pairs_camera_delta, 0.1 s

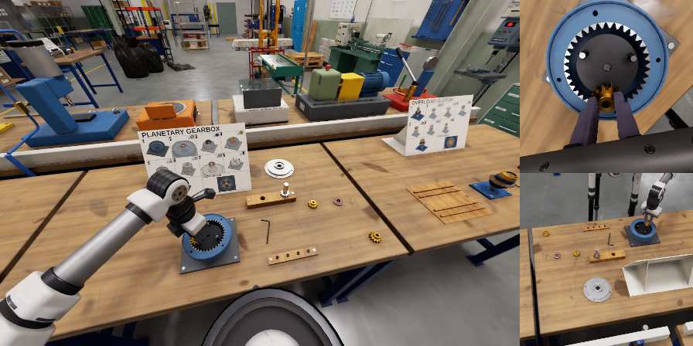R -199 194 534, 1 73 69, 85 36 -39, 21. Base. Camera 605, 0 -73 -68

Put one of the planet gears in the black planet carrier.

position x=+1 y=+4 z=+4 rotation rx=+0.0 ry=+0.1 rz=-0.1 grip=-21 | base forward=+0 left=+0 turn_left=+0.0
